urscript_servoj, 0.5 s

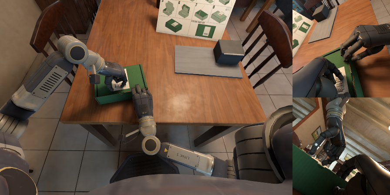R joints -69 -17 8 102 -99 -59 100, 419 -16 821, 87 5 -50, 50 3 87, 21, tips 15 29 124, 24 65 125, 6 65 125, -10 40 66, -21 39 60. L joints 36 60 -72 96 73 -82 -20, 447 62 845, -8 11 -99, -30 94 13, 19, tips 15 -22 125, 16 -67 124, 6 -44 74, -10 -40 66, -21 -39 60. Torso joints 493. Base. Head -9 60. Camera 97 -10 1337, 49 -8 -87, -16 -99 0
servoj([-1.2125, -0.2971, 0.1470, 1.7766, -1.7293, -1.0317, 1.7473]) # right
rq_move(200) # right
set_thumb([0.015, 0.029, 0.124]) # right
set_index([0.024, 0.065, 0.125]) # right
set_middle([0.006, 0.065, 0.125]) # right
set_ring([-0.010, 0.040, 0.066]) # right
set_little([-0.021, 0.039, 0.060]) # right
servoj([0.6332, 1.0510, -1.2577, 1.6771, 1.2814, -1.4263, -0.3456]) # left
rq_move(205) # left
set_thumb([0.015, -0.022, 0.125]) # left
set_index([0.016, -0.067, 0.124]) # left
set_middle([0.006, -0.044, 0.074]) # left
set_ring([-0.010, -0.040, 0.066]) # left
set_little([-0.021, -0.039, 0.060]) # left
set_torso([0.493])
set_base([0.000, 0.000, 0.0000])
set_head([-0.1601, 1.0519])

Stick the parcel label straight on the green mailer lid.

servoj([-1.2111, -0.2948, 0.1498, 1.7710, -1.7241, -1.0254, 1.7478]) # right
rq_move(205) # right
set_index([0.024, 0.064, 0.125]) # right
set_middle([0.006, 0.063, 0.124]) # right
set_little([-0.021, 0.039, 0.059]) # right
servoj([0.5104, 1.1088, -1.2270, 1.4904, 1.3125, -1.3921, -0.4029]) # left
rq_move(191) # left
set_index([0.014, -0.079, 0.126]) # left
set_middle([0.006, -0.044, 0.075]) # left
set_little([-0.021, -0.039, 0.059]) # left
set_base([0.000, 0.000, -0.0001])
